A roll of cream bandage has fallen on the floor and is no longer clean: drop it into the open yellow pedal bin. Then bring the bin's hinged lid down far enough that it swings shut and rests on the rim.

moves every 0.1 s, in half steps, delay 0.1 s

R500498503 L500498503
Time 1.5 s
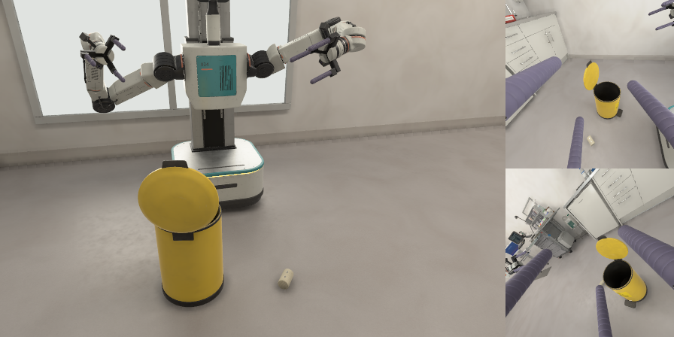C526 R380551559557518420420490441116e316611671 L545547549420528446442493581116e598528681

R499502502 L500502503
R499512502e500512500 L502512501e500514497
R500524500e498526499 L500524500e500528497
R500536500e500538500 L500536500e500538497
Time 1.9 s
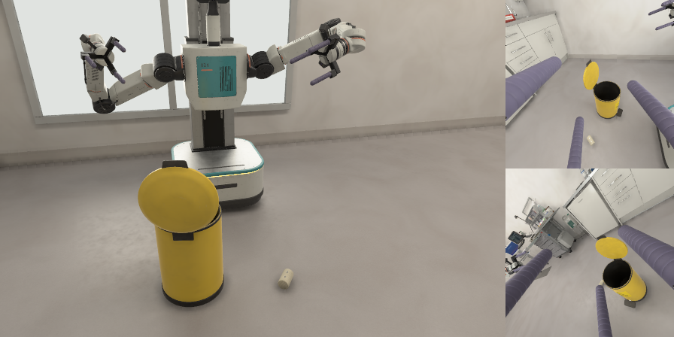C526 R380554559557519420420491441116e316612672 L545550549420528446442492581116e598529681

R500544503e502544504 L499546502e501542498
R500546503e502546504 L500546503e501544498
R502544501e502542501 L500542503e501542498
R499538502e498538499 L500536503e498538499
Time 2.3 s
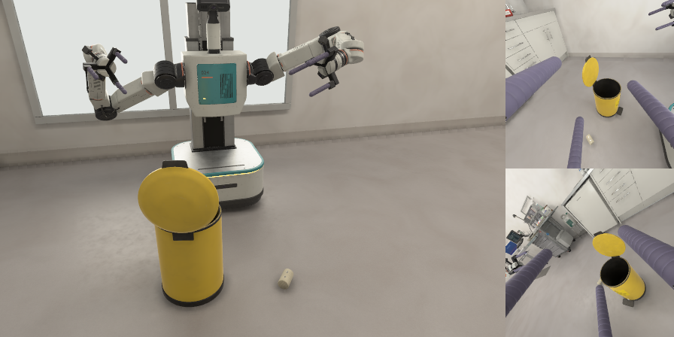C526 R380564559557518420420491441116e317621672 L545559549420528446442492581116e598538681

R499538502e498540499 L502540501e498540499
R500540503e498540499 L500540500e500542497
R502540501e498540499 L499540502e500542497
R500538500e498540499 L500536503e498542499
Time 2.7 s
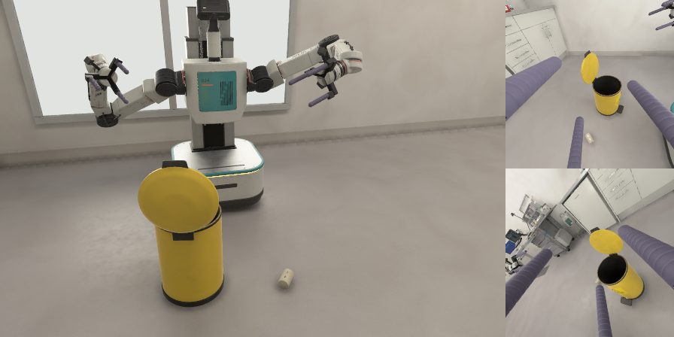C526 R380573559557519420420491441116e317631673 L545569549420528446442492581116e598547681

R499538502e498540499 L500538503e498542499
R500540503e500542500 L500542500e500544497
R502540501e500542500 L500542500e500542497
R500538500e498540499 L502538501e498540499
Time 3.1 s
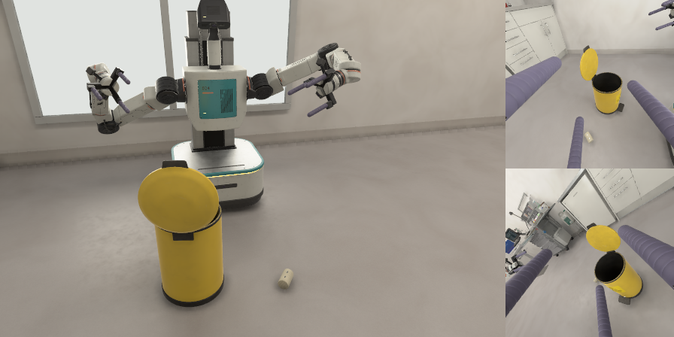C526 R380582559557518420420491441116e316640672 L545578549420528446442492581116e598557681

R499534502e497536495 L500532503e498538499
R499524502e494530492 L499522502e498534499
R500510503e497516495 L499510502
hold
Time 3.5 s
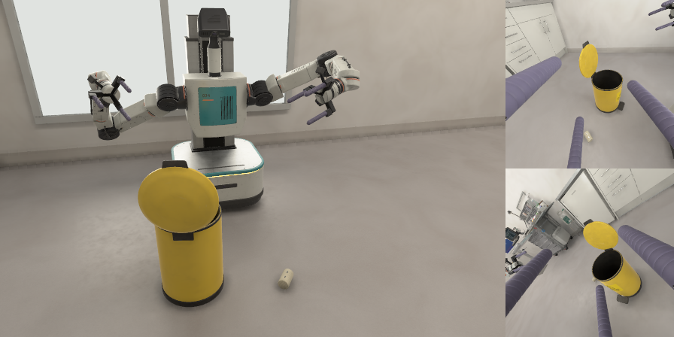C526 R380589559557519420420490441116e316648672 L545585549420528446442492581116e598565681

hold
R500500500
hold
hold
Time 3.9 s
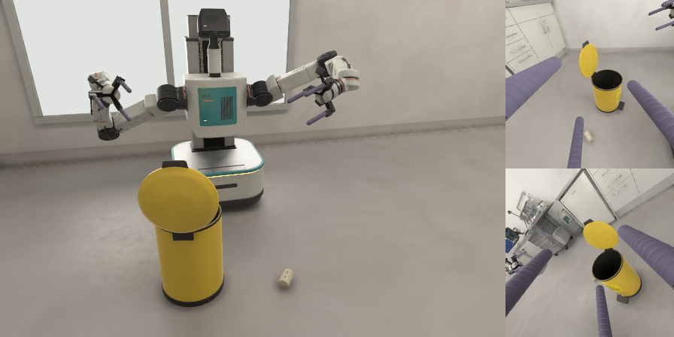C526 R380589559557519420420490441116e316648671 L545585549420528446442492581116e598566681

L498512499500500497500
L500530494502498494500
L498556487504496490500
L496580483503494484496
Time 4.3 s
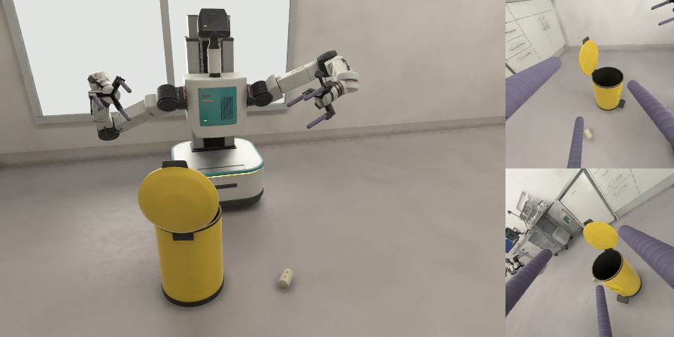C526 R380589559557519420420491441116e316648671 L544589548422531446441493581116e598565680

L496596480506492481500
L497602479507492480495
L496604478507492480500
L496604478507492480500
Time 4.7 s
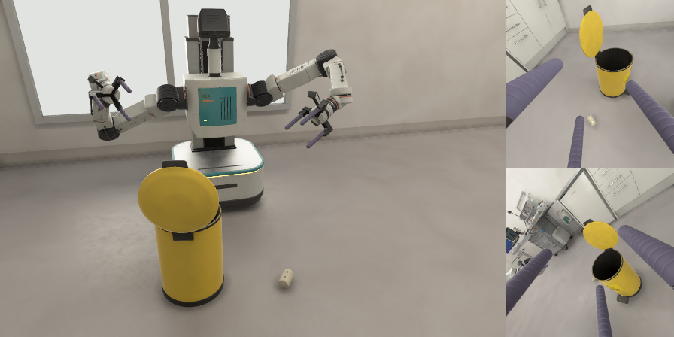C526 R380589559557519420420491441116e316648671 L544611543430544444437498577111e596564675

L496602478507492480500e486500458
L496602478506492481497e486502456
L497604479506492481500e481500449
L497602479506494478500e478500446
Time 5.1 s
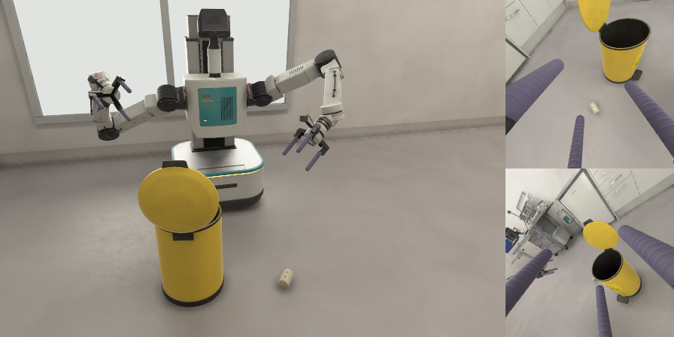C526 R380589559557519420420491441116e316648671 L543634537440556443433504574108e593563666

L497602479506492478500
L496602478506492481497
L496602478506492481500
L497602479506492481500
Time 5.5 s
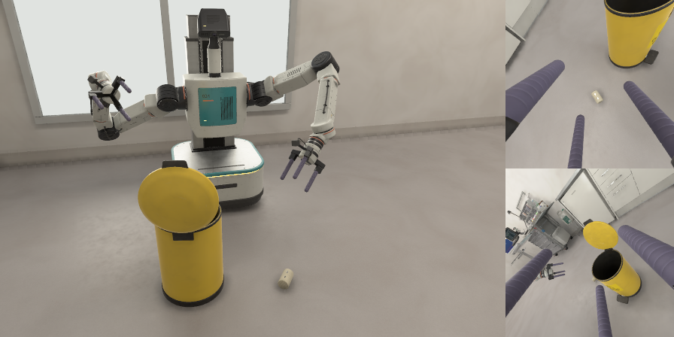C526 R380589559557519420420491441116e316648671 L542657532452567443430510571105e587564654

L497600479505492483500
L497600479505494483497
L497600479506494481500
L497600479506492481500
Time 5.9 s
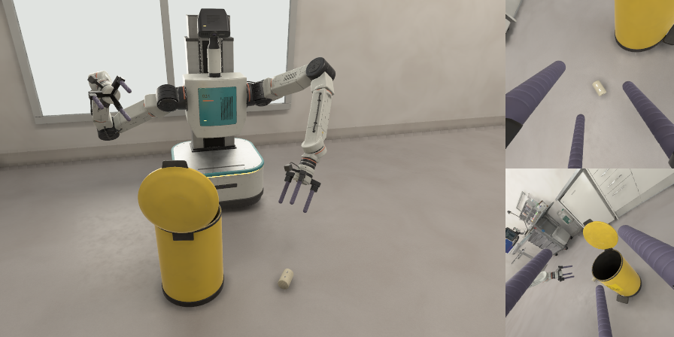C526 R380589559557519420420491441116e316648671 L541680527464575444429517568102e579569639

L498600477505492483500
L498600477505494483497
L496600478503494484500
L494600479503494487500
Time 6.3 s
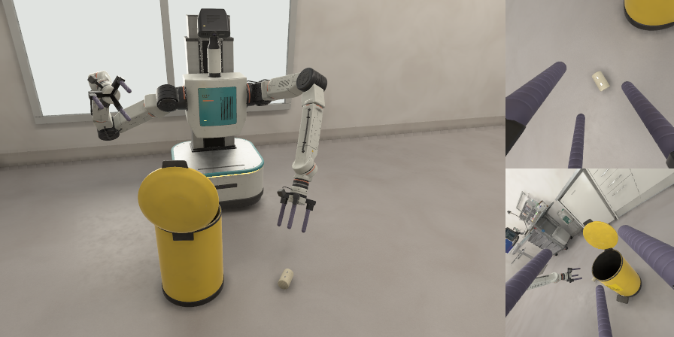C526 R380589559557519420420491441116e316648671 L540703522477581447428523566099e568577624

L494596479504494490500
L496590478501496493500
L496574483500498494500
L498552490
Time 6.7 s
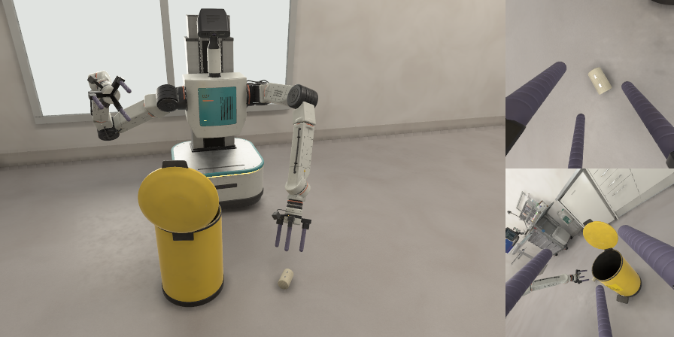C526 R379589559557519420420491441116e316648671 L539724518484584448428527564099e557592613

L499526492
hold
hold
hold
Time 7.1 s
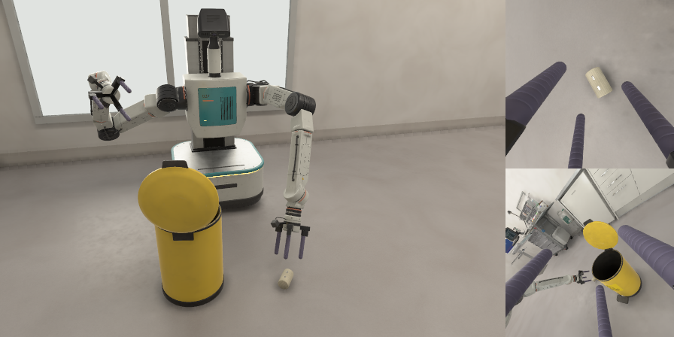C526 R380589559557519420420491441116e316648671 L539730516485584448428527564099e555600611

hold
hold
hold
L502496501
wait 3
L498514496
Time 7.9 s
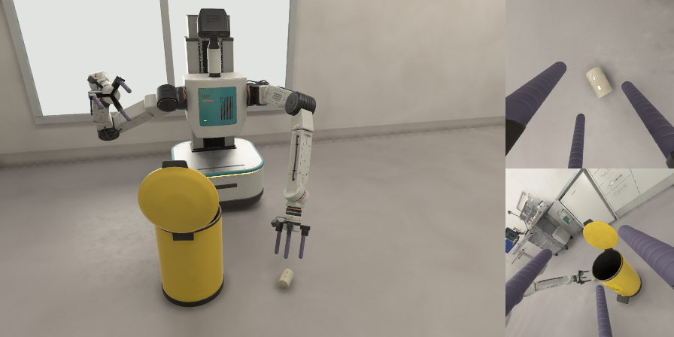C526 R380589559557519420420491441116e316648671 L539729516485584448428527564099e555599611

L496532489
L493554481502500501500
L493564475
L493568475
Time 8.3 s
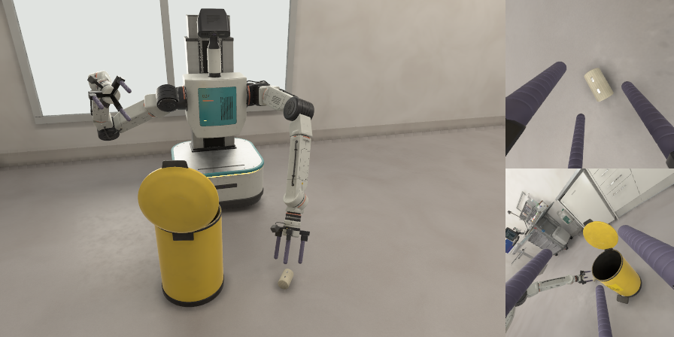C526 R380589559557519420420491441116e316648671 L538736514485584448428527564099e553607610

L494560476
L496548480
L496534486498500499460e482558505
L497518492498500499460
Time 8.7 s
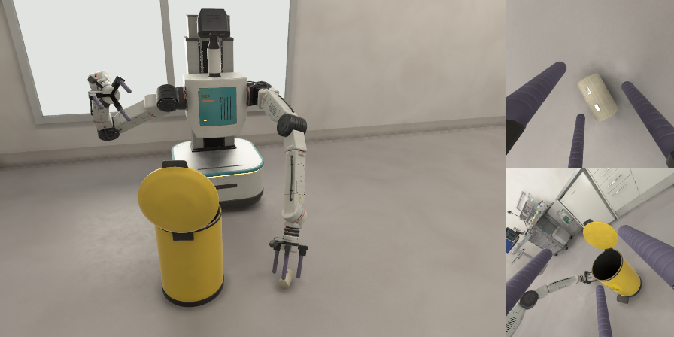C526 R380589559557519420420491441116e316648671 L537750509485584449428526564099e546625609

L500508497500498500460
L500502497500498500460
L501498498498500499462
hold
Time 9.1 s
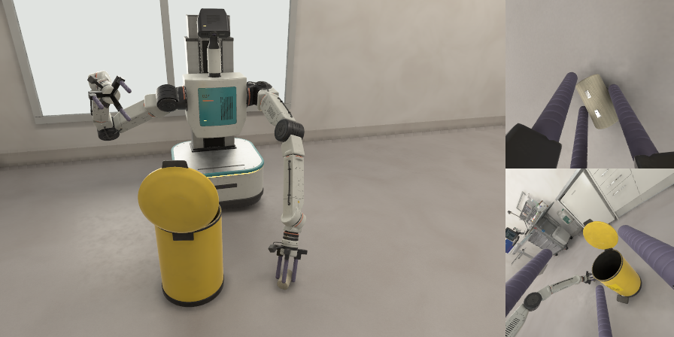C526 R380589559557519420420491441116e316648671 L537753507486585449428526564055e545629610

hold
L500498500499500502497
hold
L500498500500500500500
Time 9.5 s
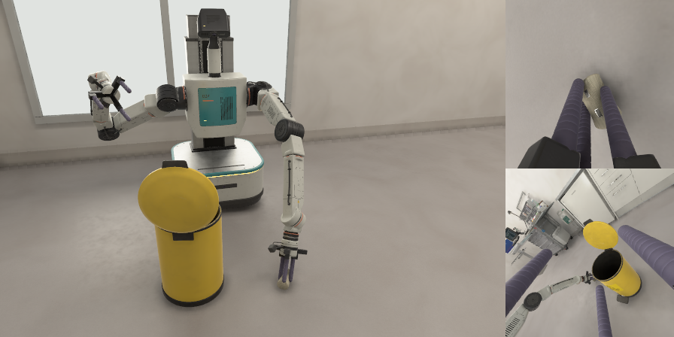C526 R379589559557519420420491441116e316648671 L537753507485584448428527564031e545629610

hold
hold
hold
L500496500
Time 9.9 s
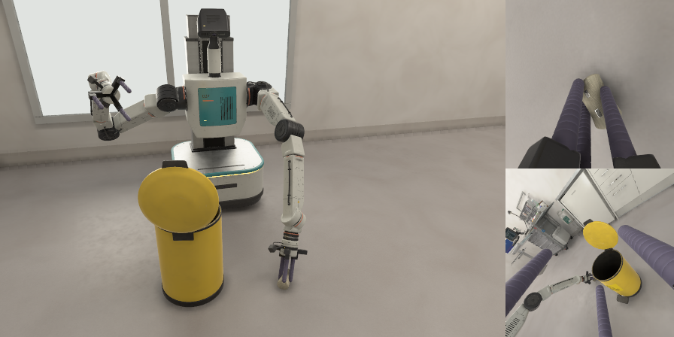C526 R380589559557519420420491441116e316648671 L537753507486584448428527564031e545629610

L499484502
L499466502
L496444502
L490428502500502500500
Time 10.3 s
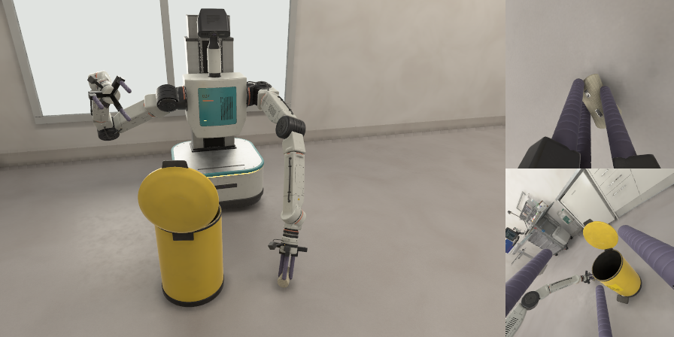C526 R380589559557519420420491441116e316648671 L536748507486584448428527564031e546625609

L480416501500504500500
L473414503502504501500
L469420505502504501500
L469428505500506500500
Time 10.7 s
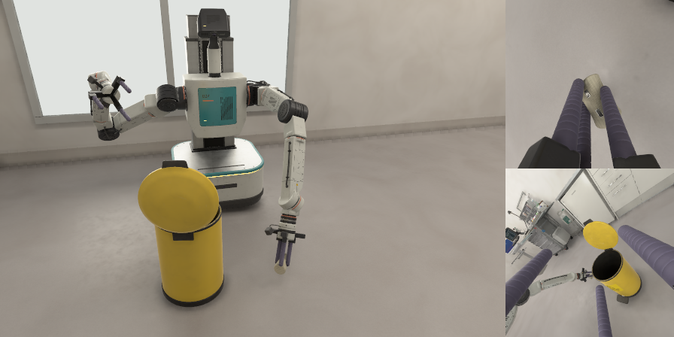C526 R380589559557518420420491441116e316648671 L532730508484584448429527565031e547607607

L473444503
L483462501
L492482501502502501500
hold
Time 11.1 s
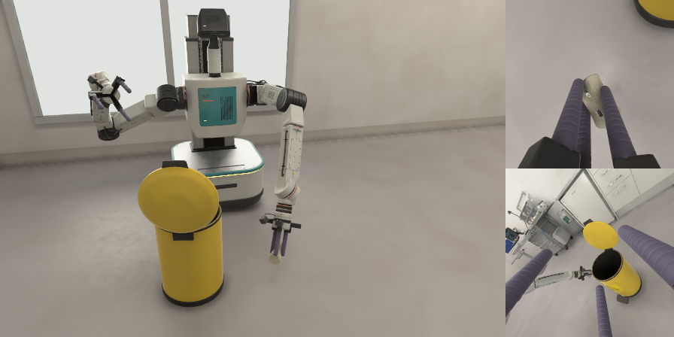C526 R379589559557518420420491441116e316648671 L527720508483584448431527567031e545595607

hold
hold
L500496500
hold
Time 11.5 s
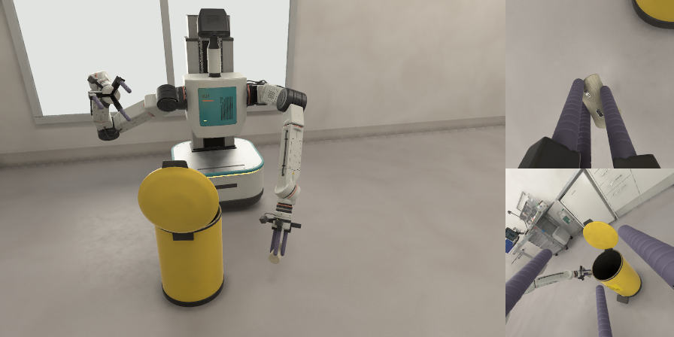C526 R380589559557519420420491441116e316648671 L527720508483584449431527568031e545594607

L499496502
hold
hold
L500498500
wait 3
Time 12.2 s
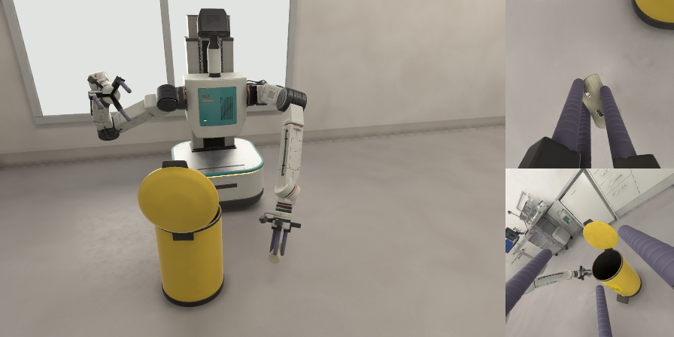C526 R380589559557519420420491441116e316648671 L526720508483584449431527568031e545594607

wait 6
L492480501
L482460500500502500500
L470436501500506500500
L460420503500508500500
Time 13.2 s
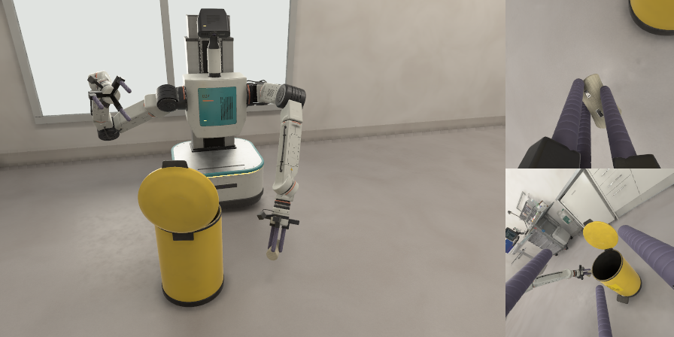C526 R380589559557519420420491441116e316648671 L524714508482584449432527568031e543590608

L453408502500508500500
L451406502500508500500
L448404502499510502500
L448404502499510502500e480442520
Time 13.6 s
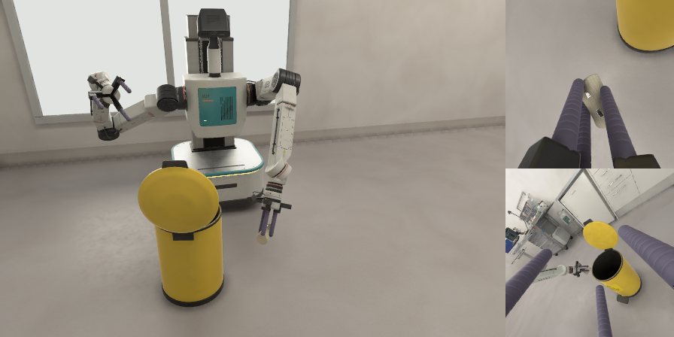C526 R379589559557518420420491441116e316648671 L513695509479584450437527572031e538575610

L445406502500510500500e477446520
L445408502500510500500e472448520
L445408502500510500500e470452522
L442408502500510500500e470456522
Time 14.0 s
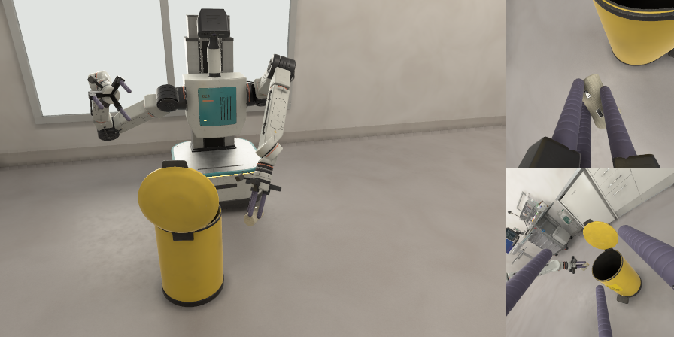C526 R379589559557518420420491441116e316648671 L501674509475584451442528577031e533562615

L438410504500512503500e472460520
L434414506500512503500e473466519
L429426505500514500500
L419440504500516500500
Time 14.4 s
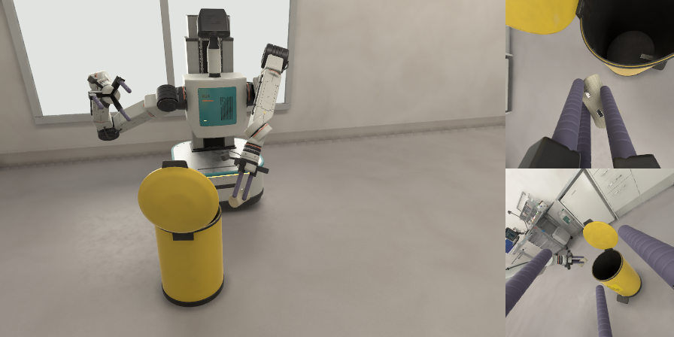C526 R380589559557518420420491441116e316648671 L487656510471583453449527581031e526552621

L410464506499516502500
L400488508499514502500
L397510508499514502500
L400528508499512502500
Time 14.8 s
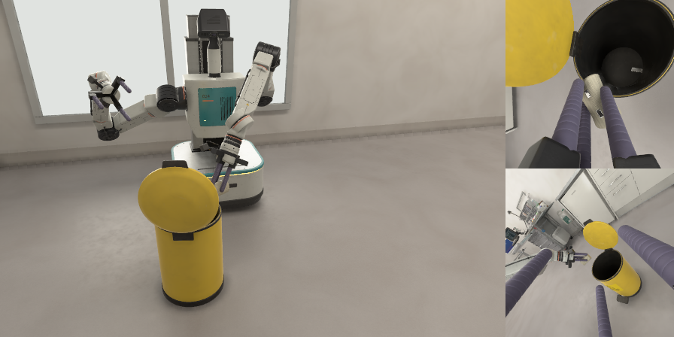C526 R379589559557519420420491441116e316648671 L466650511466583457458528587031e517550621

L407538506499510502500
L415540506499510502500
L435534504
L458524503499504502540
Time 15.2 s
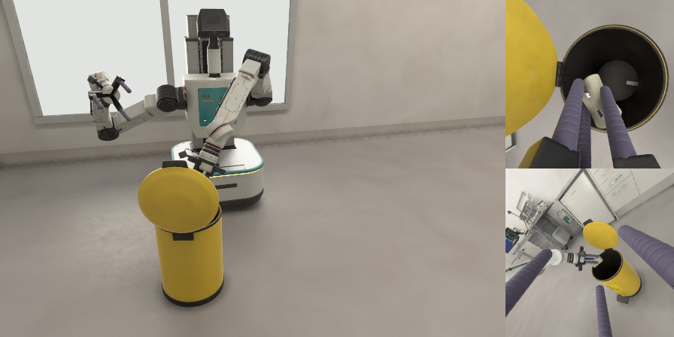C526 R379589559557519420420491441116e316648671 L447659512462583459465528589031e507557617

L479512503500502500540
L494506500500500500540
L500500500499500502538
L502500501
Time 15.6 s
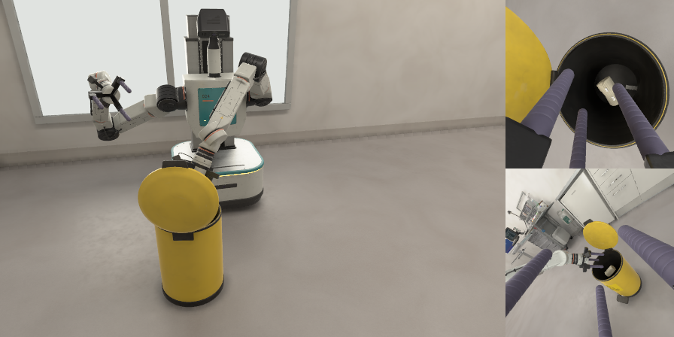C526 R379589559557519420420491441116e316648671 L442662512462583460466528590071e503560616

hold
hold
hold
hold
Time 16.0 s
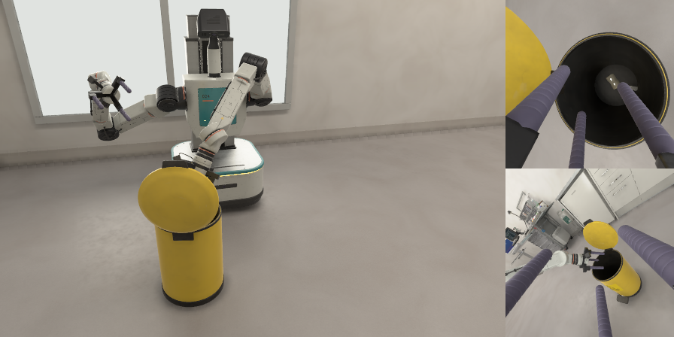C526 R379589559557519420420491441116e316648671 L443662512461583459466528590086e503560615

hold
hold
L503498503
hold
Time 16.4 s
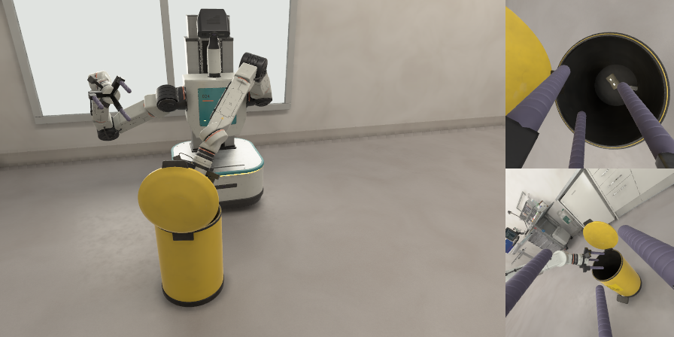C526 R379589559557519420420491441116e316648671 L443662512461583459466528590086e503560615

hold
hold
R510496485499498507494 L512488511500500500504
R520496465499496513481 L527478524500500500512
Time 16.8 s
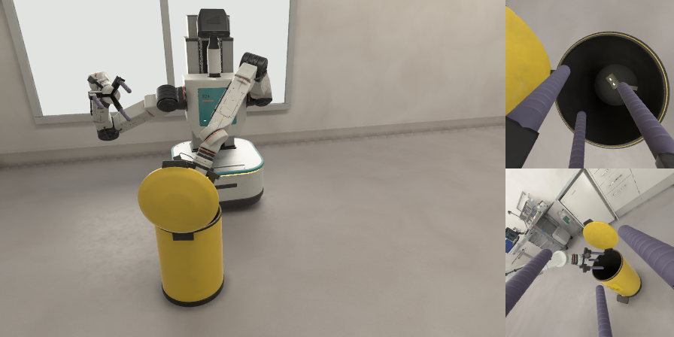C526 R380589559557519420420490441116e316648671 L443662512461583460466528590086e504560615

R533494444500494521500e473438442 L542468537
R539494431500494527479e472418425 L551462548500500500518e549450529
R545492425499492531500e476408421 L559458551
R545494425499492531500e484402425 L559458551
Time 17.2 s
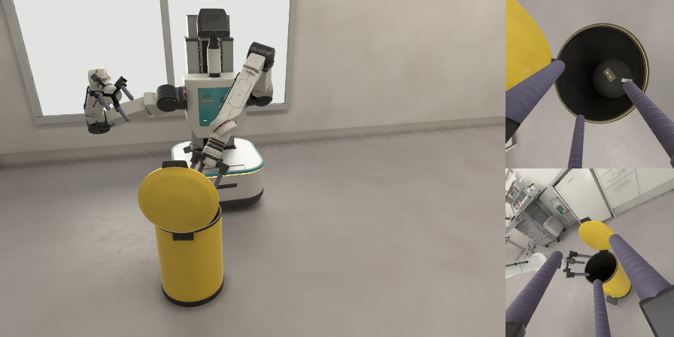C526 R387588545557529423426477437083e310635659 L453655521461583459466528589104e511551621

R543494423501494530486e492398427 L557458550501502498505
R542494425499494528500e504402426 L557458550
R543494426498494530488e511398433 L557460550501500498504
R543496426498494530500 L559460551
